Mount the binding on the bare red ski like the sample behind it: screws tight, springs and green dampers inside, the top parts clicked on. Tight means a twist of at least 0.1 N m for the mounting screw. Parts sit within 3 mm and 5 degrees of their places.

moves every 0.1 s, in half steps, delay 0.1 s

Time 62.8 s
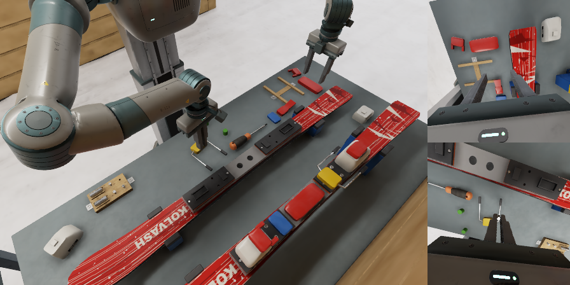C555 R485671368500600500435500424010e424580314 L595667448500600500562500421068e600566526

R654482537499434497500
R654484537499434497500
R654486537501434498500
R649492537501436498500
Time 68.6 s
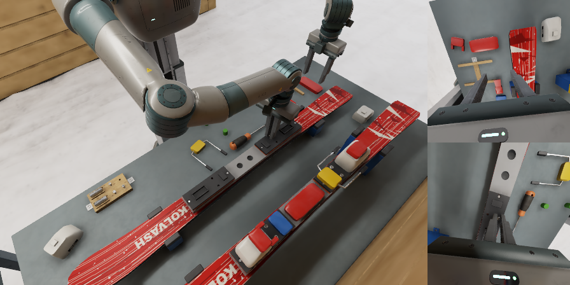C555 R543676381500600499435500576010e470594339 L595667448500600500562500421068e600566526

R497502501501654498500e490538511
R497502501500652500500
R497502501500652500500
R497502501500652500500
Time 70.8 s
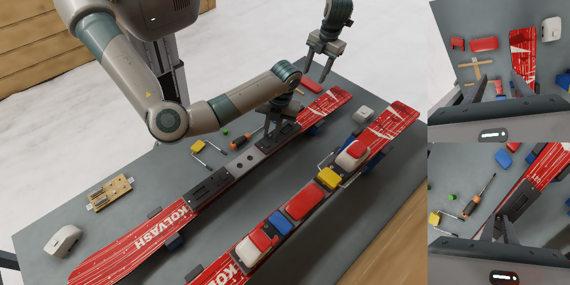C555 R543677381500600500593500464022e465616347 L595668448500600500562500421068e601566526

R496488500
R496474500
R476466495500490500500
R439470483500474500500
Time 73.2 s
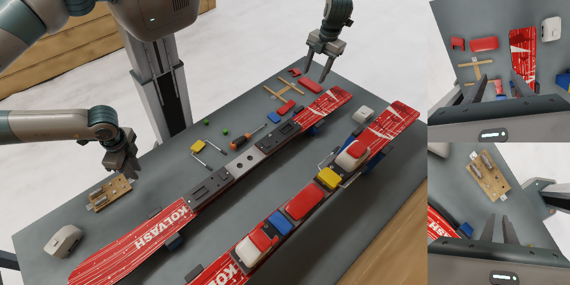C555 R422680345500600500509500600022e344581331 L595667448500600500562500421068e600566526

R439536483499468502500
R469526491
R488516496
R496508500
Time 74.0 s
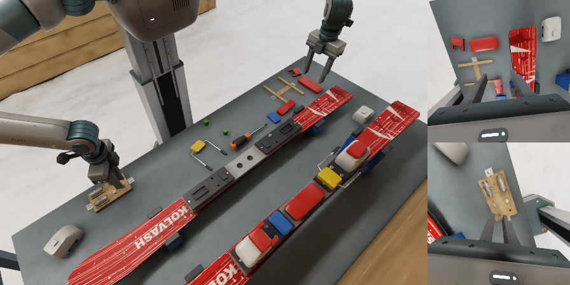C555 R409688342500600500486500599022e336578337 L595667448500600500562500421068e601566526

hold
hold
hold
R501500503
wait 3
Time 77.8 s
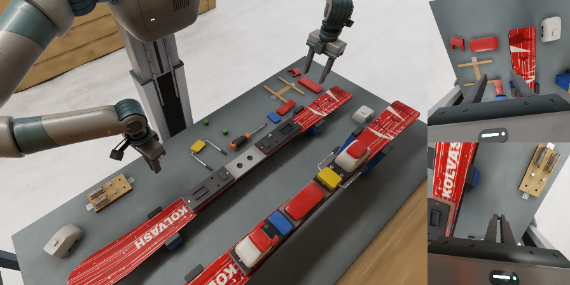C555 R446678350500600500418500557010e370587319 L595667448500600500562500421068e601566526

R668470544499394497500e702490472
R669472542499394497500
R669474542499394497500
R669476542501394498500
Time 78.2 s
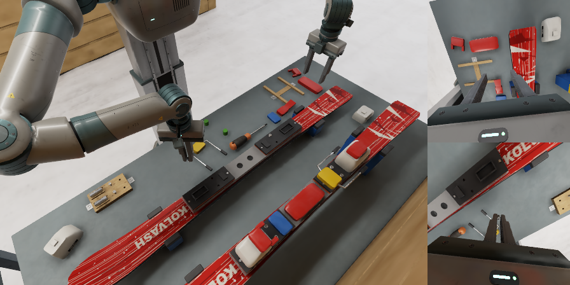C555 R474673357500600500400500499010e403586313 L595667448500600500562500421068e600566526

R666476543501394498500
R666478543498394499500
R667480542498394499500
R669482542499394497500
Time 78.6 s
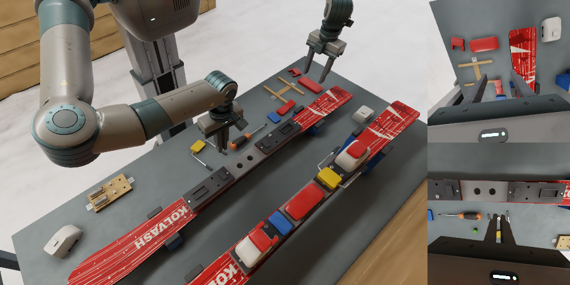C555 R505669365500600500423500436010e441581319 L595667448500600500562500421068e600566526

R667486542499396497500
R659490540499400497500
R645496537499408497500
R617504530501422498500
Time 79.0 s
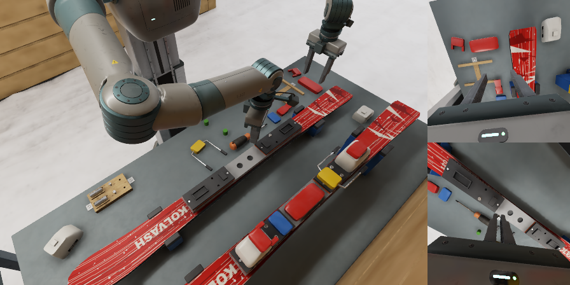C555 R530667370499600500465499406010e460579327 L595668448500600500562500421068e601566526

R588510522501440498500
R550512512499464497500
R522512505
R504510500499494497500
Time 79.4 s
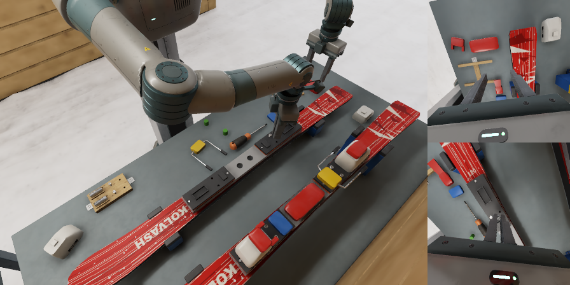C555 R548669375500600500504500400010e474580338 L595668448500600500562500421068e601566526

hold
hold
R497500501
R497500501
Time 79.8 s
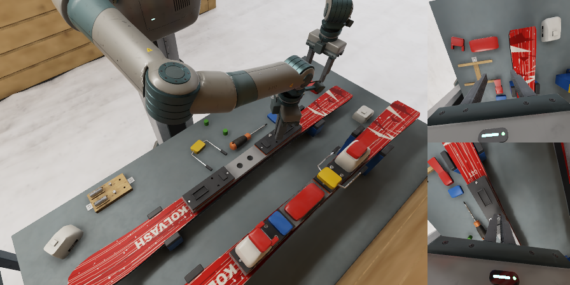C555 R548670375500600500506500400010e474581338 L595667448500600500562500421068e601566526

hold
hold
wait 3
R494498499
hold
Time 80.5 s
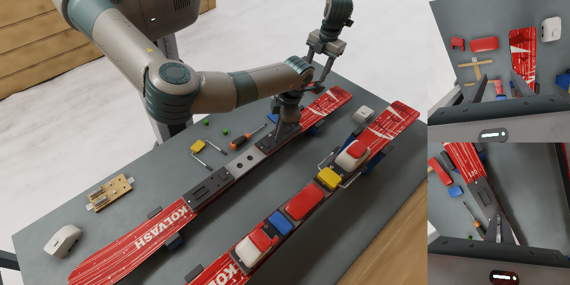C555 R548670375500600500505500400010e474581338 L595667448500600500562500421068e600566526

hold
hold
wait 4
R498498495
R499500493
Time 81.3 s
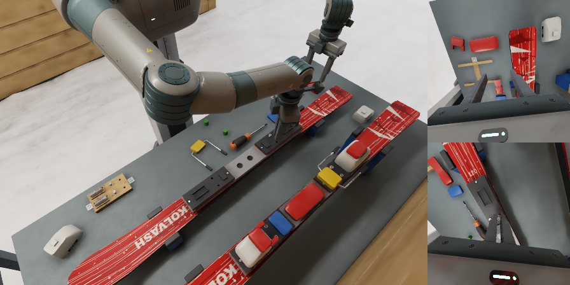C555 R548670374500600500505500400010e474581338 L595667448500600500562500421068e600566526

R499500493502502501500
Re504496502
R498504499
R498508499
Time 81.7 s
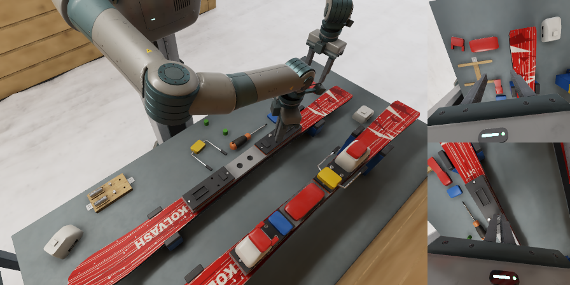C555 R548671373500600500505500400010e474581338 L595668448500600500562500421068e600566526

R497510501
R496510500
R496508500
R497506501
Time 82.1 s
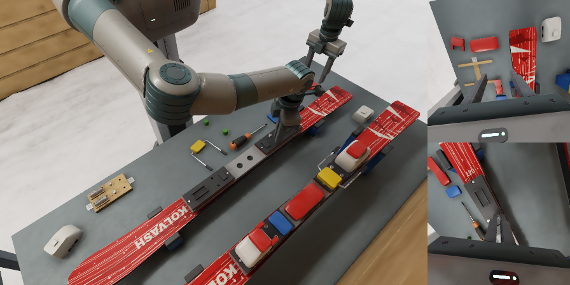C555 R548673373500600500505500400010e474582338 L595667448500600500562500421068e600566526

hold
R497500501
hold
hold
R497508501
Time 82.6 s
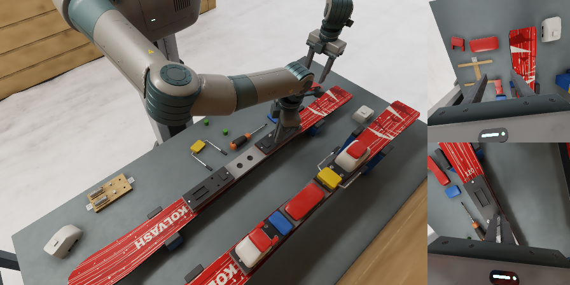C555 R548673373500600500505500400010e474582338 L595667448500600500562500421068e600566526

R496516503498508499500
R498520504498548499500
R498516504500594500500
R496510503501628498500
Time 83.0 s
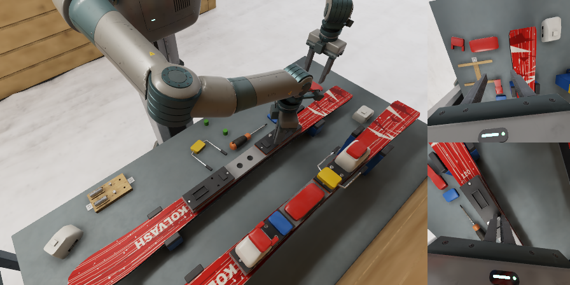C555 R548676374500600500491500400010e474584339 L595667448500600500562500421068e600566526

R497504501501642498500e496518503
R497500501501646498500
R497500501500650500500
R497500501500652500500
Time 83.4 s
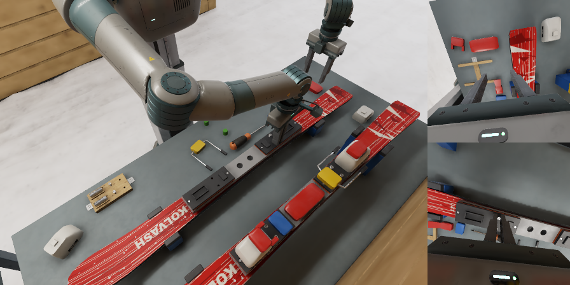C555 R548676374500600500422500437010e473587339 L595667448500600500562500421068e600566526

R497500501500652500500
R499500502502652501500e496526507
R499500502502652501500
R500500500501654498500
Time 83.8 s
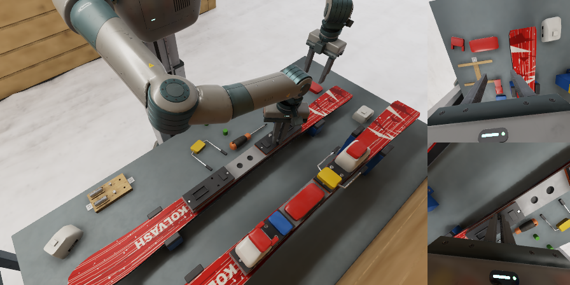C555 R548677374500600500404500529010e472592340 L595667448500600500562500421068e600566526

R500500500500654500500
R498500499500652500500e496528509
R498500499501652498500
R498500499501652498500
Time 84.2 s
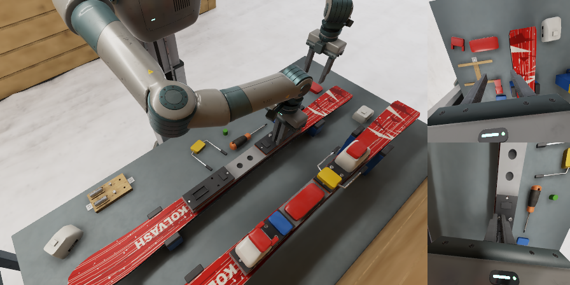C555 R548677374500600500451500587010e471596341 L595667448500600500562500421068e600566526

R498500499501654498500e495532511
R498500499500654500500
R498500499501654498500
R498500499501652498500
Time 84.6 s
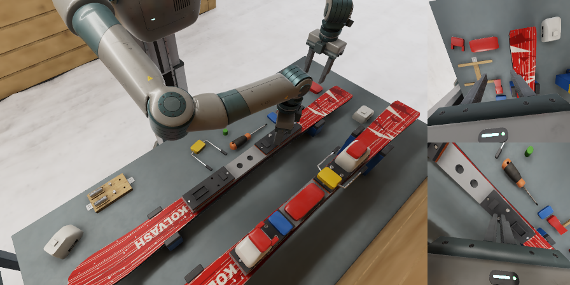C555 R548677374500600500546500589010e469602342 L595667448500600500562500421068e600566526

R498500499501652498500e495538515
R498500499501652498500
R496500498501652498500
R496500498501654498500e494540521
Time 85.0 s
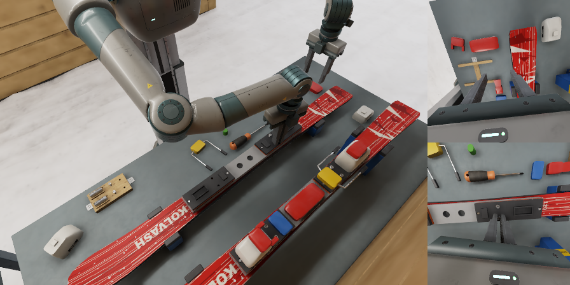C555 R548677374500600500594500533010e468607344 L595667448500600500562500421068e600566526

R496500498501648498500
R496500498500610500500
R496500498500562500500
hold
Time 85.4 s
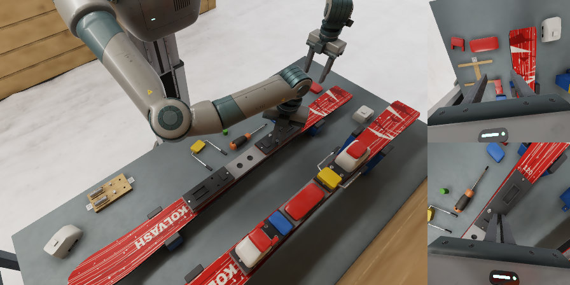C555 R548677374500600500591500460010e467613347 L595667448500600500562500421068e601566526

hold
hold
hold
R496500498500500500512
hold
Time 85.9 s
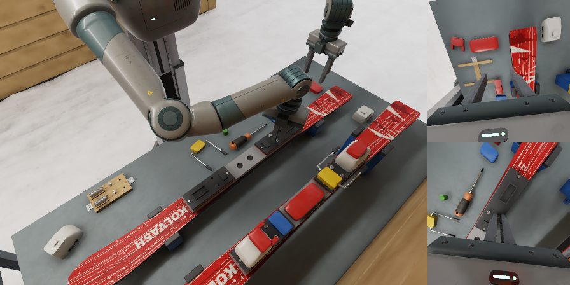C555 R548677374500600500589500454010e467614348 L595667448500600500562500421068e601566526

hold
hold
R496490503
R496476503
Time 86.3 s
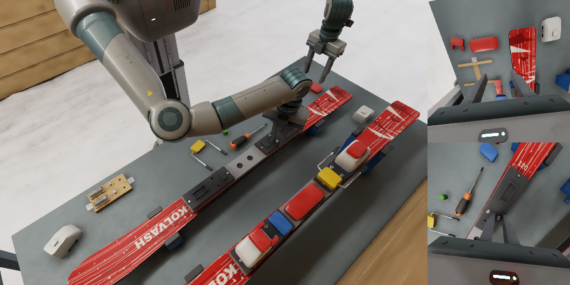C555 R548677373500600500589500454022e467614348 L595667448500600500562500421068e601566526

R479466498500492500500
R443468489500476500500
R399478478500458500500e422496436
R361488470500444500500e390496420
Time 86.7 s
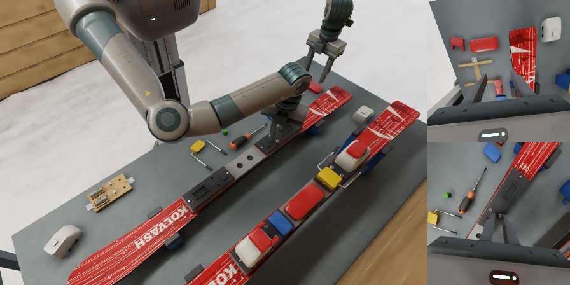C555 R545673373500600500591500458022e465613345 L595668448500600500562500421068e600566526

R339494468500436500500e370494417
R328498467500432500500
R326502468502430501500
R326504468501430503500
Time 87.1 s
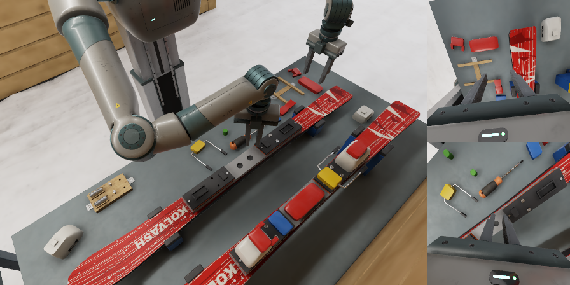C555 R518672367501600499600499495022e438612329 L595667448500600500562500421068e600566526

R327504469501430503500
R326506468501430503500e342466454
R326506468501430503500e336460462
R326508468501430503500e330456473
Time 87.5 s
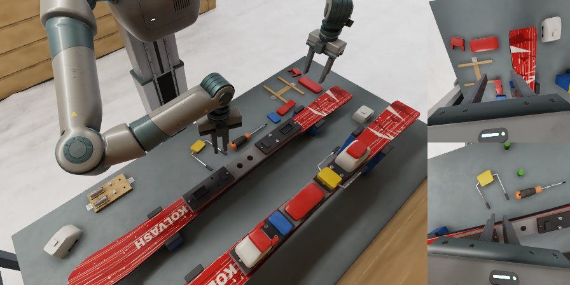C555 R494672363501600500595499530022e418610323 L595667448500600500562500421068e600566526

R326510468499430502500e327450484
R326510468499430502500
R327510469500432500500
R327512469502432501500
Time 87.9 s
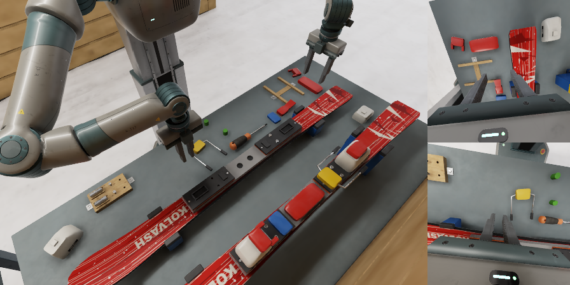C555 R462674357501600499573500569022e382599320 L595667448500600500562500421068e600566526

R328514467501432503500
R328516467499430502500
R330518468499430502500
R330522468500430500500
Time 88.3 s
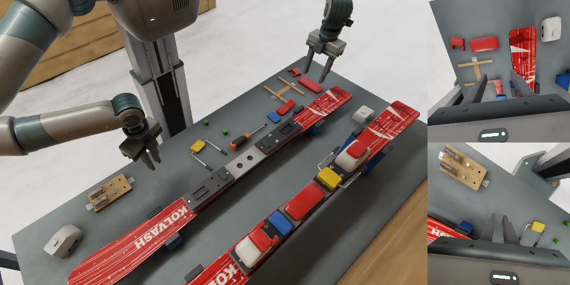C555 R437677352501600500546500589022e359591325 L595667448500600500562500421068e600566526

R336524469500432500500
R346528472500436500500
R369532476497444501500
R399536483497454501500
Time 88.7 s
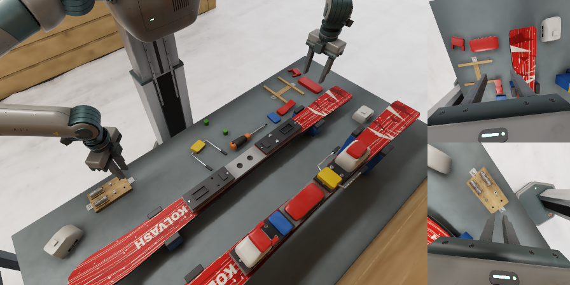C555 R410681347501600501508499600022e334576338 L595667448500600500562500421068e601566526

R432534488499468502500
R465526494500480500500
R486518497
hold
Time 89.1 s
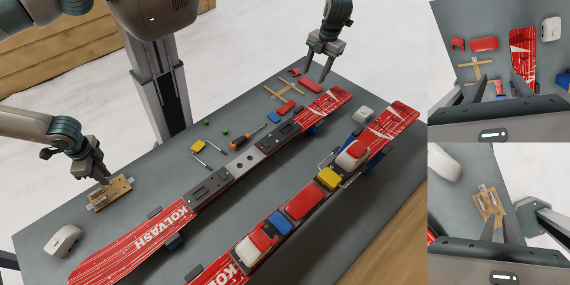C555 R397687344500600500486500599022e327571345 L595667448500600500562500421068e601566526

R499506502
hold
hold
hold
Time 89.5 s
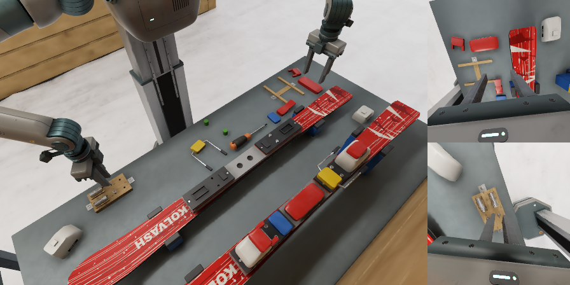C555 R396688344501600500485500599022e327571345 L595667448500600500562500421068e601566526

hold
hold
hold
R500500504
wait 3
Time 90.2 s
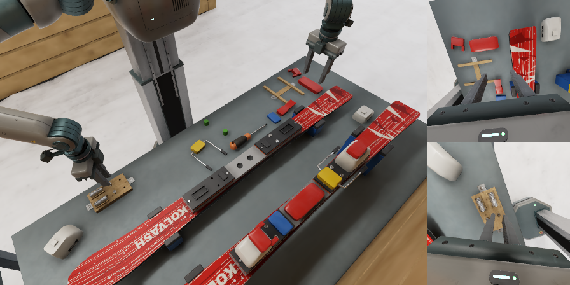C555 R397688344500600500485500599022e327572344 L595667448500600500562500421068e601566526

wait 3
R501520503
R501540503
R499542502
R500528500499500502500
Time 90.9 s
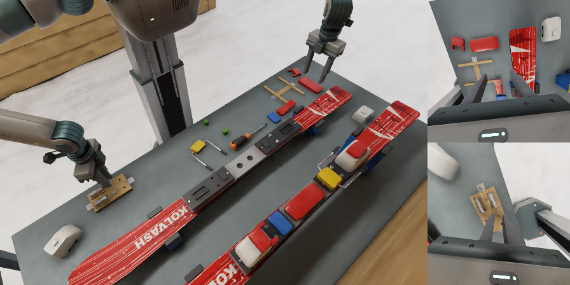C555 R397692345500600500485500599022e328573344 L595667448500600500562500421068e601566526

hold
hold
hold
R499500502
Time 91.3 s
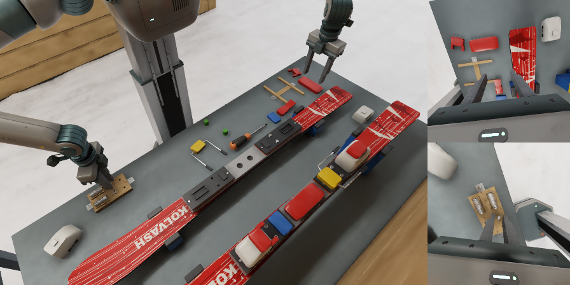C555 R397695344500600500485500599022e330576342 L595667448500600500562500421068e601566526

R499500502
hold
hold
R499498502500500500479
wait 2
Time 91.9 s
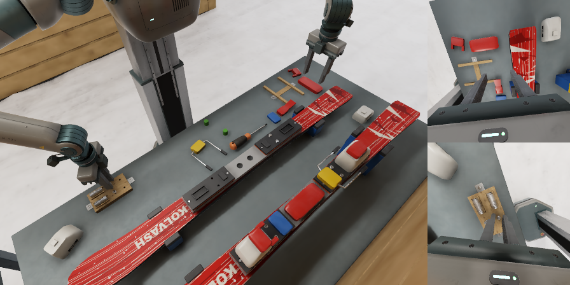C555 R397695344500600500485500599010e330576342 L595667448500600500562500421068e601566526

hold
R499496502
R499480502
R504462502500496500500
R525442499500468500500
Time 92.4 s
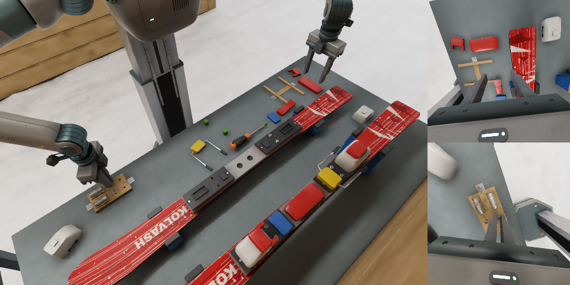C555 R397692344500600500485500599010e329574343 L595667448500600500562500421068e601566526

R555432498500436500500
R589430496500404500500e541516463
R614438495500388500500e570528441
R631446494500378500500
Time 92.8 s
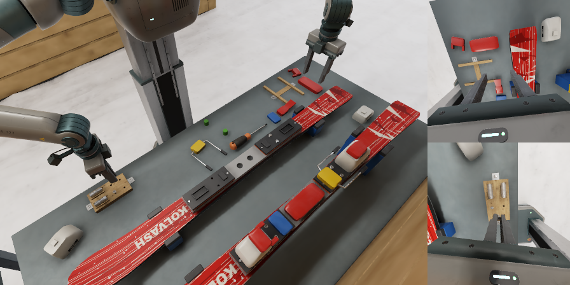C555 R409682344500600500443500582010e334576338 L595667448500600500562500421068e601566526

R638452493500374500500
R640458494500374500500
R641462495501374498500
R641466495499374497500e640514431
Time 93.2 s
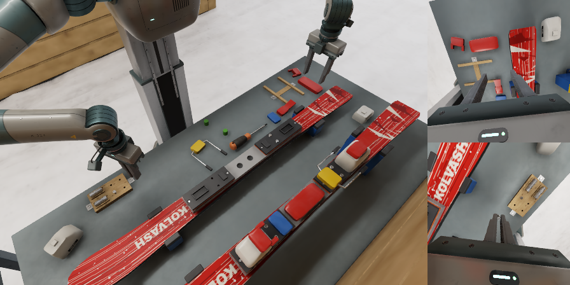C555 R432675342499600500403499525010e353582326 L595667448500600500562500421068e601566526

R642468493499374497500e643506438
R642470493498374499500e651498444
R644474494498374499500
R644476494498374499500
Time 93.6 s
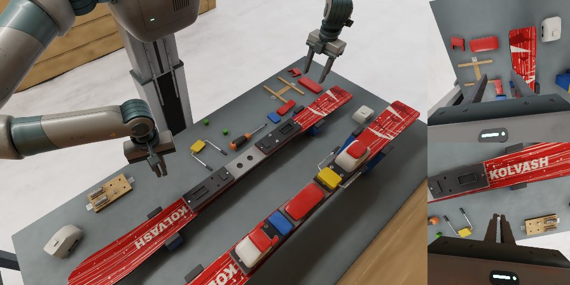C555 R453670341500600500407500463010e371583318 L595667448500600500562500421068e601566526

R644480494501374498500
R638484493501380498500
R628490495501388498500
R604502494499406497500
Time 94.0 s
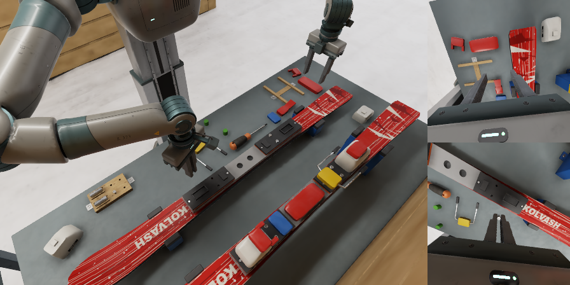C555 R477668340500600501454500411010e396581313 L595667448500600500562500421068e601566526

R578510497498426499500
R544514497498454499500
R521512499
R503510499
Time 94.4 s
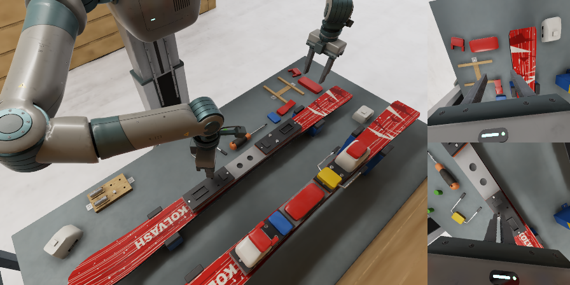C555 R490669339500600500493500400010e412581312 L595668448500600500562500421068e600566526

hold
hold
R497502501
hold
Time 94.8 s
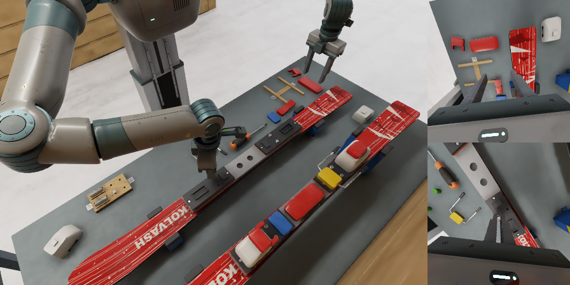C555 R490670339500600500494500400010e412581313 L595667448500600500562500421068e600566526

hold
R497498501
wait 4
R496498500
hold
hold
R496498500
hold
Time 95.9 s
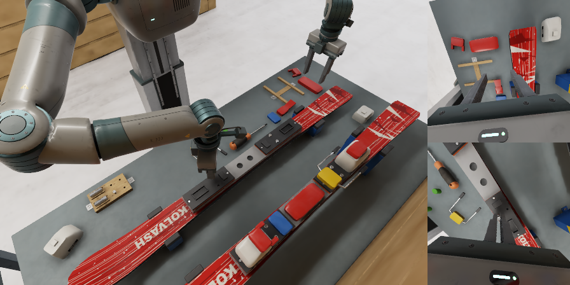C555 R490670339500600500494500400010e412582313 L595667448500600500562500421068e600566526

hold
R498504499
R496510498
R496512500500498500500
R496512500
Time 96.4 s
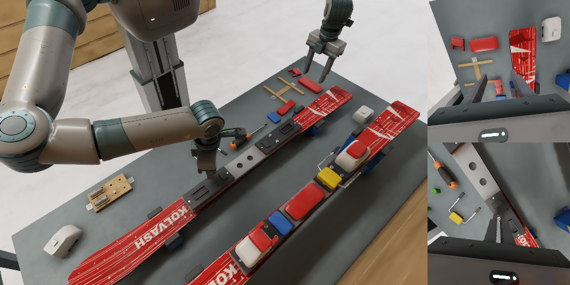C555 R490671339500600500494500400010e412582313 L595667448500600500562500421068e600566526

R497508501
R497506501
hold
hold
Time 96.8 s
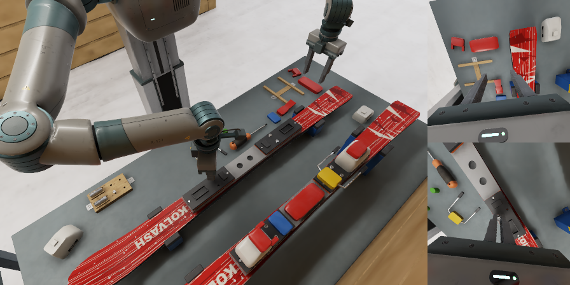C555 R490672339500600500494500400010e412582313 L595667448500600500562500421068e600566526

R497498501
R497492501
hold
R500494500
hold
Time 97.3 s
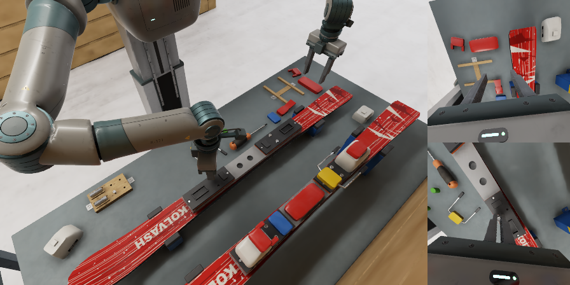C555 R490672339500600500494500400010e412582313 L595668448500600500562500421068e600566526

R499500502
R497504501
R497508501
R497508501
